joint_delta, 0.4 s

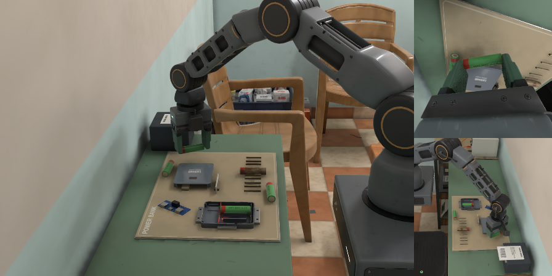R joints 37 54 73 0 53 28, 512 -341 60, 0 -1 -100, -90 -43 0, 64. Torso joints 521. Base. Camera 332 907 620, 10 -91 -40, -99 -10 -4

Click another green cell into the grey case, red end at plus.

R429352782500370663490 B500500500
